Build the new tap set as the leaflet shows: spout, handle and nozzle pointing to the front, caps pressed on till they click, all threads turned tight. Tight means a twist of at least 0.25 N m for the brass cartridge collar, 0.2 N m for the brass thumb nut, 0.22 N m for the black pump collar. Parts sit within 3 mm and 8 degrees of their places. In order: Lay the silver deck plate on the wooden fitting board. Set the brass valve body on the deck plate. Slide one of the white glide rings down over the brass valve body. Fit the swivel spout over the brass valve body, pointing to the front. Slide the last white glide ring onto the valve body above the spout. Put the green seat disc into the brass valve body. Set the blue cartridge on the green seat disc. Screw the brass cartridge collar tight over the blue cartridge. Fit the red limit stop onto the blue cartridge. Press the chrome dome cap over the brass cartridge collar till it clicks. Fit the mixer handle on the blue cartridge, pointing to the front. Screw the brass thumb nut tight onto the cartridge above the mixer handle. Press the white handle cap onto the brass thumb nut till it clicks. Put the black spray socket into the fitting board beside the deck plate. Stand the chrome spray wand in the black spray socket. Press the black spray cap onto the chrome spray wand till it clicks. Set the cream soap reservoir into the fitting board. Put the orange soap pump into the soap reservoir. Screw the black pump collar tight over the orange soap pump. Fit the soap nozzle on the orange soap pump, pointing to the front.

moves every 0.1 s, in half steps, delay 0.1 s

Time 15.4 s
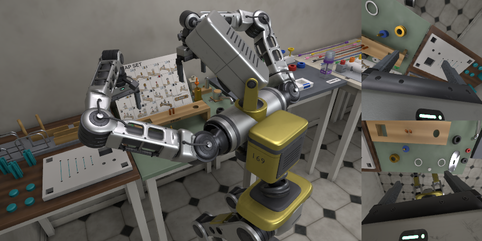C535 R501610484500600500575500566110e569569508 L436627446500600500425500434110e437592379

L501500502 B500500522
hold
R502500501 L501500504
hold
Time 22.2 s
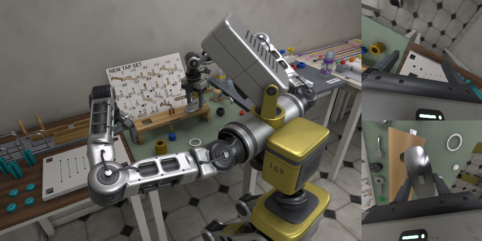C535 R500655505501600500575499434057e571592511 L434643415500600500423500436110e448610348

R398500513502550501500
R416504510500542500500
R438506508500530500500
R467508507502516501500
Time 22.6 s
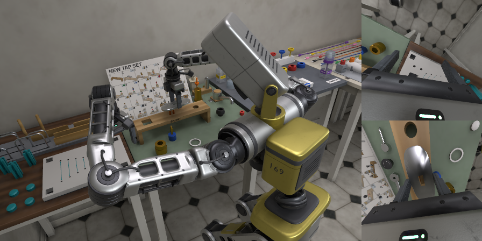C535 R479655506501600500547499412057e550599499 L434643415500600500423500436110e448610348

R489508505502506501500
R499506504
hold
hold
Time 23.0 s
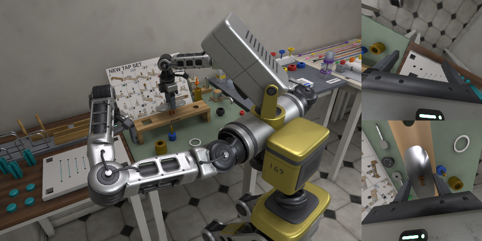C535 R474656507500600500541500409057e545602496 L434643415500600500423500436110e448610348

hold
R501510498
R503518497
R504520499
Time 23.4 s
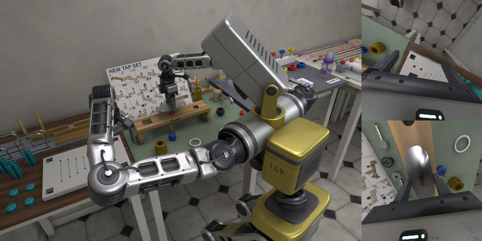C535 R475658507501600500541500409057e546602496 L434643415500600500423500436110e448610348

R500518500
R500528500
R500538500
R500534500
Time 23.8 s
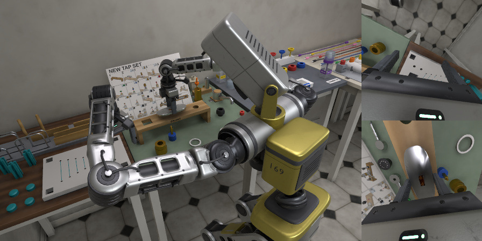C535 R475663507501600500541500409057e546604498 L434643415500600500423500436110e448610348

R500524500
R500510500
hold
hold
R500500500
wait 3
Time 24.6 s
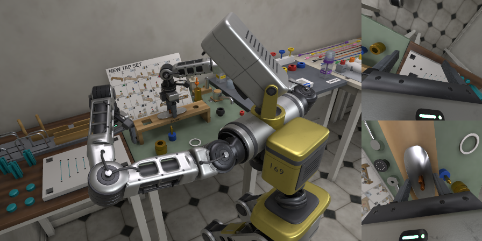C535 R475667507501600500541500409057e546606498 L434643415500600500423500436110e448610348

R500500500500500500511
hold
hold
hold
R500494500
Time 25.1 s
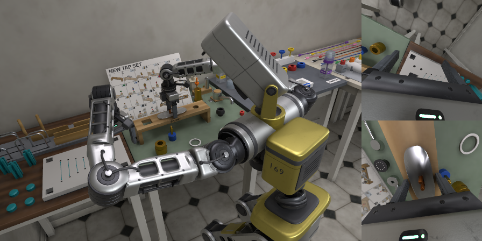C535 R475667507501600500541500409068e546606498 L434643415500600500423500436110e448610348

R500476500
R501458502
R505446505
R519446516
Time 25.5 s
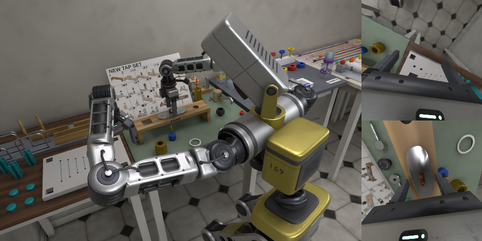C535 R475661507500600500541500409068e546604498 L434643415500600500423500436110e448610348

R542450534
R555466543
R548492539
R530512525
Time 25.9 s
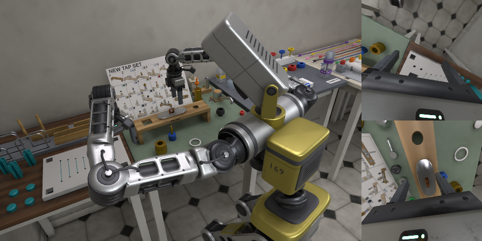C535 R484652514500600500541500409068e554598502 L434643415500600500423500436110e448610348

R513516511
R503512503
hold
hold
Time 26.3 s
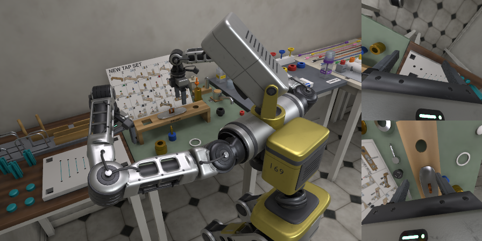C535 R486655517501600500541500409068e557598506 L434643415500600500423500436110e448610348

hold
B503500498
B514500489
B528499477
R499504504498500501500 L498502507 B537499469
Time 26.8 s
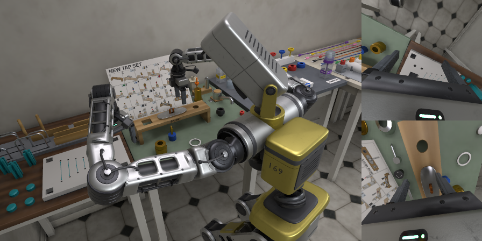C535 R486655519500600501540500408068e557598507 L433642417500600500422500437110e446610351

B536499471
L502500499 B524500481
hold
R501496496 L502498493
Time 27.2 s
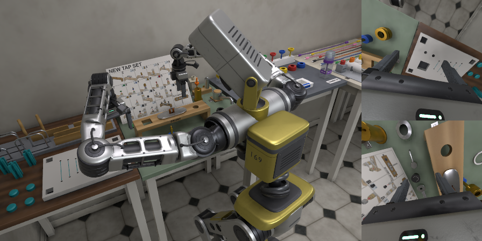C535 R487656537500600499532499405068e557598519 L425643440500600500417500444110e433610372

L501498496
hold
hold
hold
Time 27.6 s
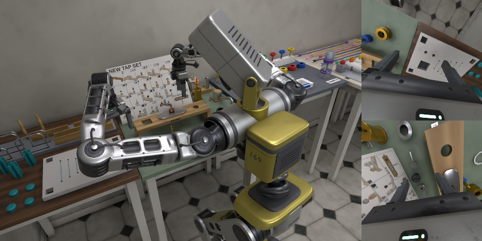C535 R487655536500600500532500405068e557598519 L426643439500600500417500444110e433610371

R512498520500496500497
R525496541500492500492
R541500566500486500500
R552506583500482500495
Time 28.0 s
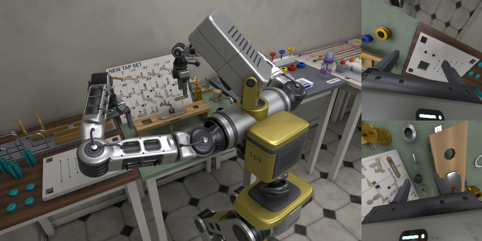C535 R490655540500600500535500406060e559599520 L426643439500600500417500444110e433610371

R557514595500482500500
R555518597500482500500
R551522596500480500500
R547522591502482499500
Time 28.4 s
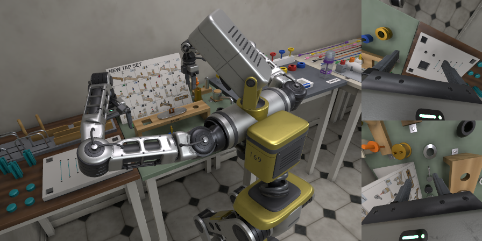C535 R501657559500600500547500412055e564604524 L426643439500600500417500444110e433610371

R538522571502486499500
R524518551502490499500
R512514528
R505510509500498500500
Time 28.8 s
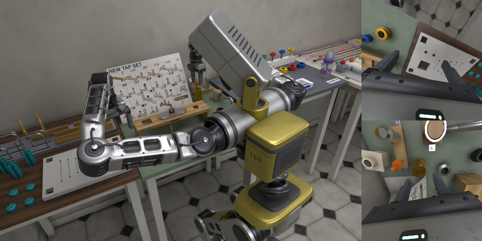C535 R509662575500600500556500417055e561611525 L426643439500600500417500444110e433610371

hold
hold
hold
hold
R498522501
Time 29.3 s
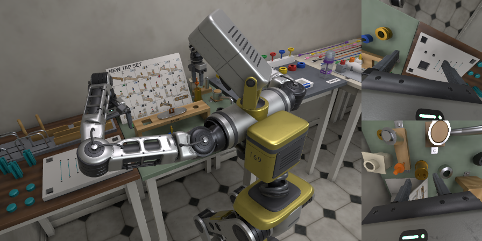C535 R510663576500600500557500418055e561612525 L426643439500600500417500444110e433610371

R498546501
R498562501
R500560500
R500546500
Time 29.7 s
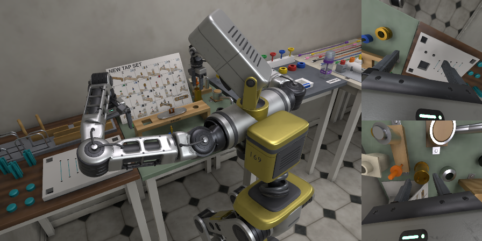C535 R509671576500600500557500418055e561615526 L426643439500600500417500444110e433610371

R500530500
R500514500
hold
hold
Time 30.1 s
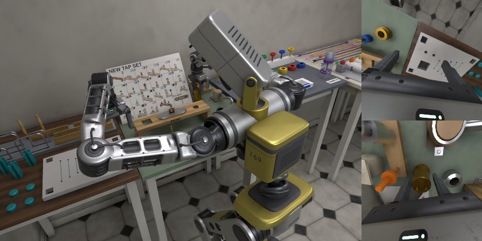C535 R509678576500600500557500418055e562619527 L426643439500600500417500444110e433610371

R500500500500500500480
hold
hold
hold
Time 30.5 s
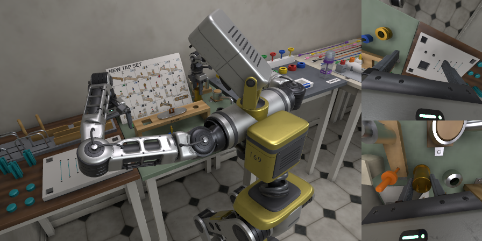C535 R509678576500600500557500418042e562619526 L426643439500600500417500444110e433610371

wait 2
R502478493500496500500
R504454482500488500500
R499428457502468499500
R491418430500448500500e546430502
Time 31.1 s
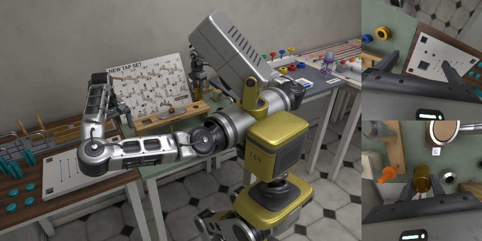C535 R510672574500600500562500422042e565615527 L426643439500600500417500444110e433610371

R477418415500436500500
R461426411500434500500
R448438406498434501500
R443446404498434501500
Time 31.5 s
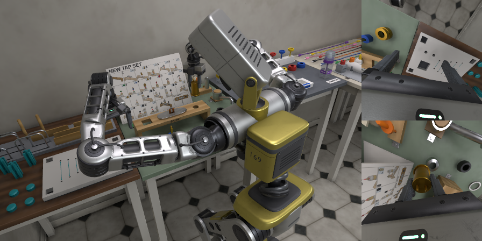C535 R504657556500600501591500458042e571603527 L426643439500600500417500444110e433610371

R440454402500434500500
R438458401500434500500
R436466399500434500500
R437472399500436500500
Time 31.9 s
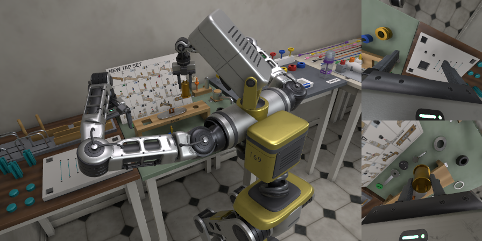C535 R491647534500600500600500506042e563598522 L426643439500600500417500444110e433610371

R437480399500436500500e445488459
R440486402498438501500e445492457
R453492417498448501500
R467500439500462500500
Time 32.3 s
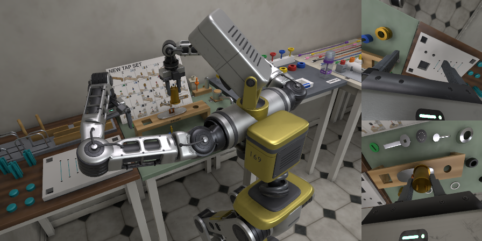C535 R478644513500600500586500551042e551596513 L426643439500600500417500444110e433610371

R481504468500480500500
R492506488500492500500
R499504498
hold
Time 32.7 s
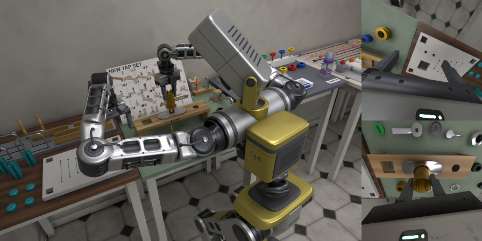C535 R474645507500600500578500562042e546597509 L426643439500600500417500444110e433610371

hold
hold
R502506501
R503514503
R501516504500498500500
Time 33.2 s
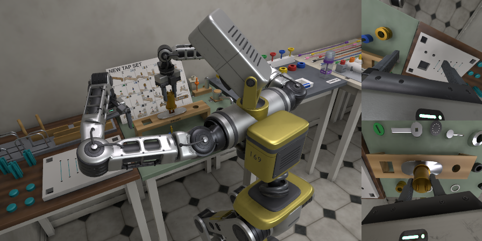C535 R475647507500600500578500562042e546597510 L426643439500600500417500444110e433610371

R499514502
R500520500
R502524499
R502522499
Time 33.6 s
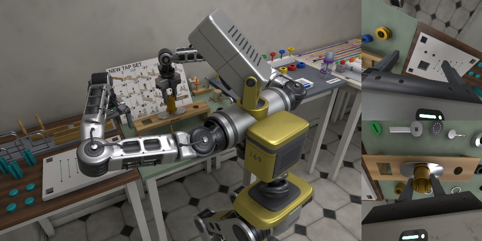C535 R475651507500600500578500563042e547599511 L426643439500600500417500444110e433610371

R500514500
R500508500
R502502499500500500500
R502500499
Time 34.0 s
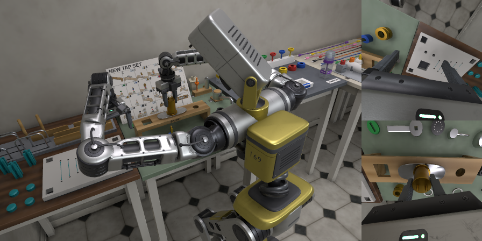C535 R474654507500600500578500563042e547601512 L426643439500600500417500444110e433610371

hold
R500498500
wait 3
R500500500500500500510
hold
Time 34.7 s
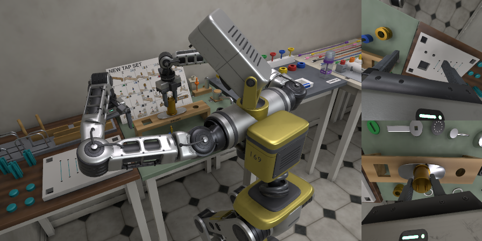C535 R474654507500600500578500563042e547601512 L426643439500600500417500444110e433610371

hold
hold
hold
R502484499
R501466498
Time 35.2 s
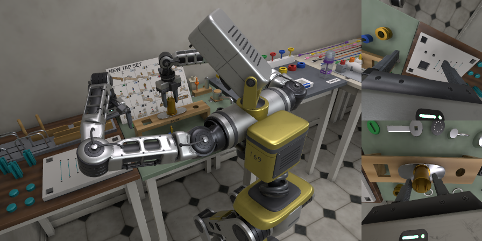C535 R475654507500600500578500563052e547601512 L426643439500600500417500444110e433610371

R499448498
R501442498500500500504
R514458484
R531484463500500500504
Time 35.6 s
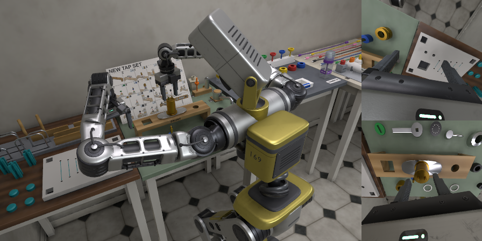C535 R475643507500600500578500563056e547597510 L426643439500600500417500444110e433610371

R544522447
R548556441500500500505
R548578439
R548584439500500500503e518512520
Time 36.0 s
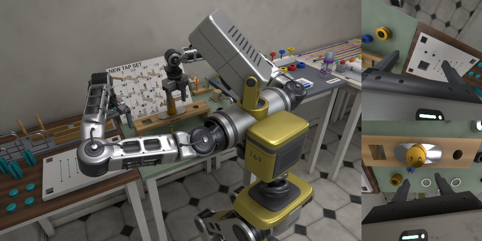C535 R484650495499600500578500563065e553595514 L426643439500600500417500444110e433610371

R546586442e512512513
R545584444
R544584447
R542582449
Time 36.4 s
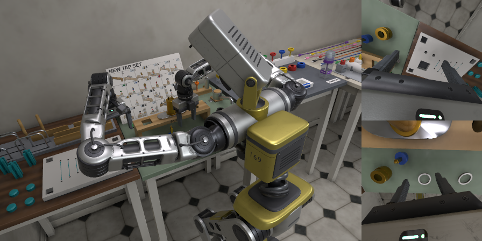C535 R494668483499600501578500563068e556598518 L426643439500600500417500444110e433610371

R534570458
R523552469
R512532484
R505518495
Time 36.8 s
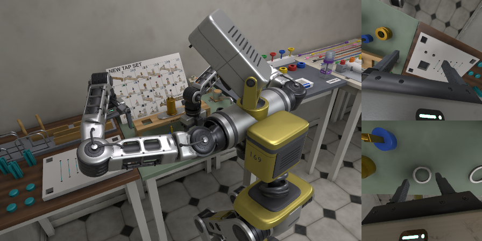C535 R500682475499600501578500563068e554603518 L426643439500600500417500444110e433610371

R500508500
hold
hold
R500514500
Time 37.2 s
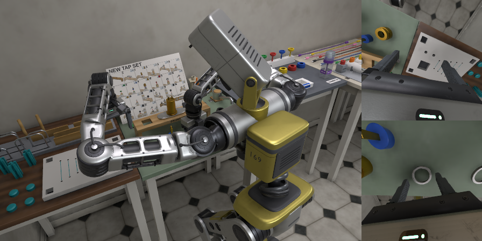C535 R501683475499600500578500563068e553604518 L426643439500600500417500444110e433610371

R501526502
R499528502
R500520500
R500510500
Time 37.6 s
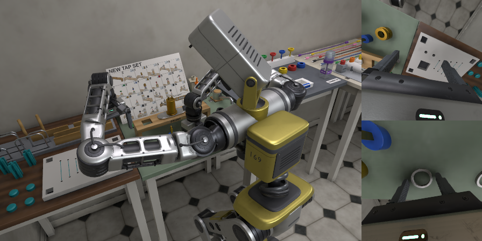C535 R501688475500600500578500563068e552607518 L426643439500600500417500444110e433610371

hold
hold
R500500500499500498483
hold
hold
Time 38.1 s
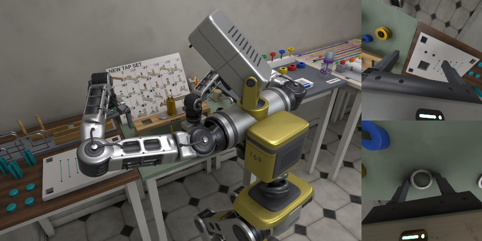C535 R501689475500600500578500563066e552607518 L426643439500600500417500444110e433610371

hold
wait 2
R497480503
R490456509e510474499
R480428520e514464498
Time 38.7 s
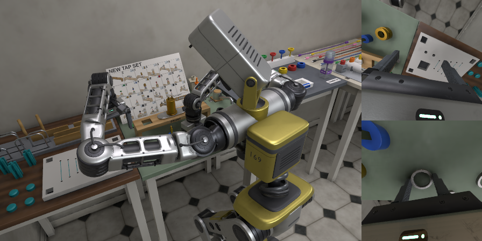C535 R500688475500600500578500563054e552607518 L426643439500600500417500444110e433610371

R472412528e516462498
R467400532e515462494
R465398532e510464489
R464396535e505466486
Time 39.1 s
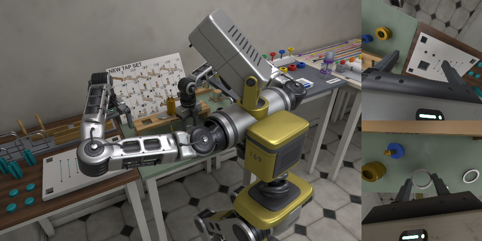C535 R495670480500600500578500563054e555599518 L426643439500600500417500444110e433610371

R463400539e500468484
R461406546
R456414553
R450432567
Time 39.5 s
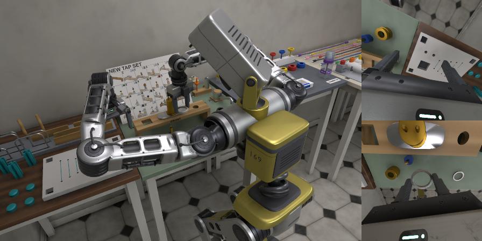C535 R487648489500600500578500563054e555592514 L426643439500600500417500444110e433610371

R448454576
R456482568
R468500552
R481508530
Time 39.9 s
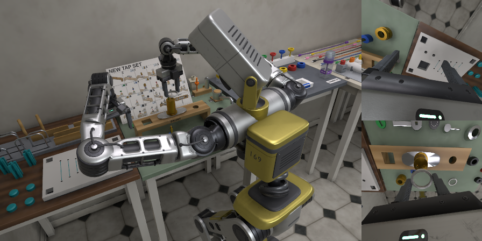C535 R477637503500600499578500563054e548593509 L426643439500600500417500444110e433610371

R493510512
R498508501501500502500
hold
hold
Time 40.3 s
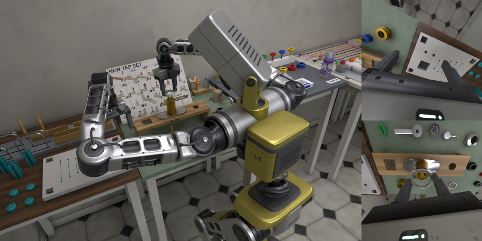C535 R475639507500600500578500563054e546595508 L426643439500600500417500444110e433610371

hold
R500516500
R499532502
R499534502
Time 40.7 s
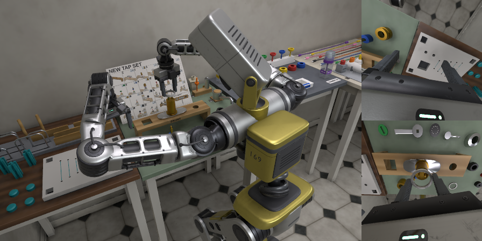C535 R475640507500600500578500563054e546595509 L426643439500600500417500444110e433610371

R500528500
R500524500
R500528500
R500542500
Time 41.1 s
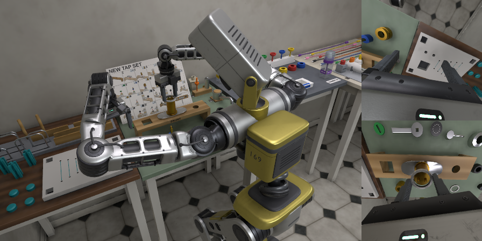C535 R474647507500600500578500563054e546598510 L426643439500600500417500444110e433610371

R501554502
R500558500
R500556500e500518506
R500542500
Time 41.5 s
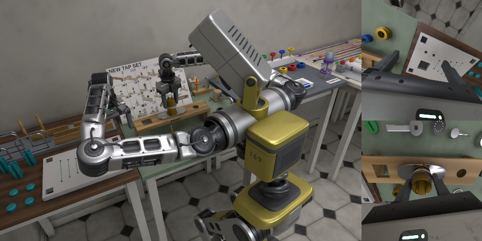C535 R474657507500600500578500563054e546603513 L426643439500600500417500444110e433610371

R500524500
R500510500
hold
R500502500
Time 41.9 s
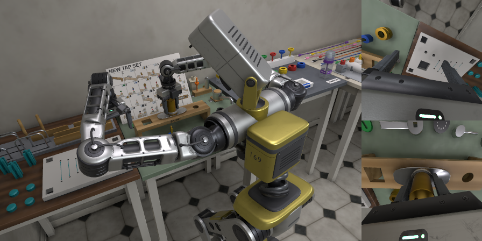C535 R474663507500600500578500563054e546605513 L426643439500600500417500444110e433610371

hold
R500502500502500499511
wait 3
R500496500
R500478500
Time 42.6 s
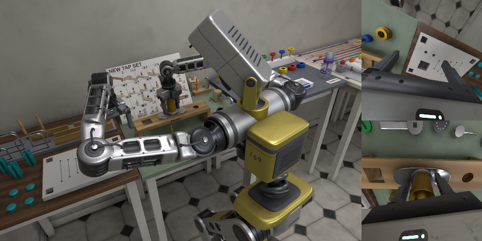C535 R474664507500600501578499563065e546605513 L426643439500600500417500444110e433610371

R500458500
R500442500
R499436498
R500436500
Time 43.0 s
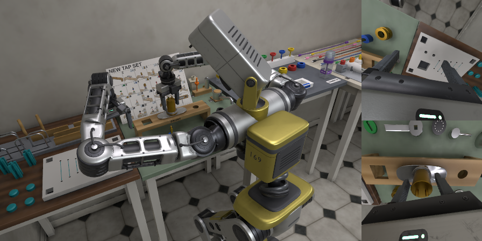C535 R474656507500600501578500563065e546601512 L426643439500600500417500444110e433610371

R502436501
R512438513
R524444529500504500500
R546466556500508500500
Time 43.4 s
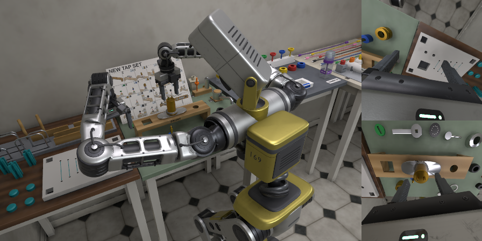C535 R475642508500600501578500563065e547596510 L426643439500600500417500444110e433610371

R562492576500508500503
R571516587498508501500
R573530586500510500500e573510549
R574538584499510498500e571510541
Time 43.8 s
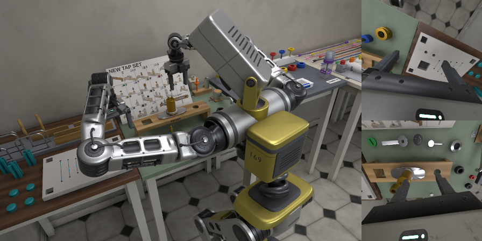C535 R487639523499600500581500558068e559595518 L426643439500600500417500444110e433610371

R574538582499510498500
R573540580500510500500
R575542579500508500500
R577540579500508500500
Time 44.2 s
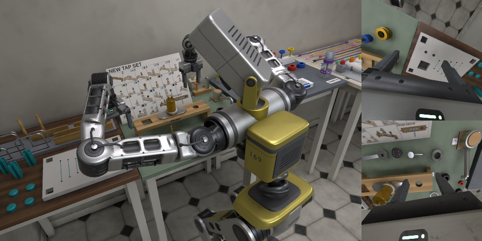C535 R503647540500600500585500552068e574598526 L426643439500600500417500444110e433610371

R575540579500510500500
R575540577500510500500
R577538577500510500500
R579536576502510499500
